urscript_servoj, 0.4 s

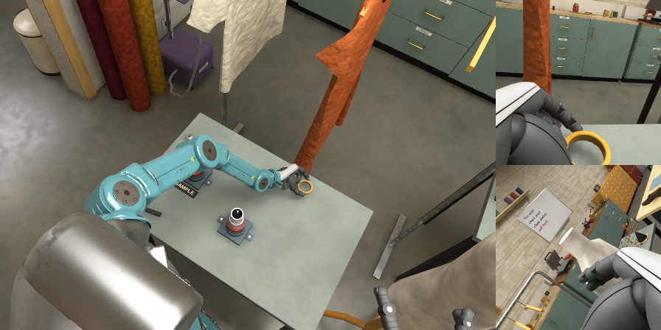R joints 97 44 -39 127 -123 81 -32, 427 -103 744, 46 89 0, 88 -46 -15, 96, tips 15 -12 123, 21 106 124, 4 106 125. L joints 55 39 -108 48 -38 -23 -152, 599 387 32, 60 -45 -66, -61 -80 0, 31, tips 16 -16 125, 15 -80 126, 6 -43 73. Torso joints 470. Base. Camera 149 -106 1247, 20 45 -87, 96 -27 8
servoj([1.6903, 0.7715, -0.6889, 2.2239, -2.1540, 1.4065, -0.5560]) # right
rq_move(0) # right
set_thumb([0.015, -0.012, 0.123]) # right
set_index([0.021, 0.106, 0.124]) # right
set_middle([0.004, 0.106, 0.125]) # right
servoj([0.9578, 0.6750, -1.8856, 0.8388, -0.6610, -0.4057, -2.6539]) # left
rq_move(174) # left
set_thumb([0.016, -0.016, 0.125]) # left
set_index([0.015, -0.080, 0.126]) # left
set_middle([0.006, -0.043, 0.073]) # left
set_torso([0.470])
set_base([0.000, 0.000, 0.0000])

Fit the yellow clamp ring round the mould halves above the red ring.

servoj([1.6933, 0.7702, -0.6887, 2.2231, -2.1527, 1.4090, -0.5559]) # right
servoj([1.2042, 0.9396, -2.1034, 1.5021, -0.2877, -0.7725, -2.9513]) # left
rq_move(217) # left
set_thumb([0.017, -0.037, 0.120]) # left
set_index([0.017, -0.058, 0.121]) # left
set_middle([0.006, -0.043, 0.068]) # left
set_base([0.000, 0.000, 0.0001])
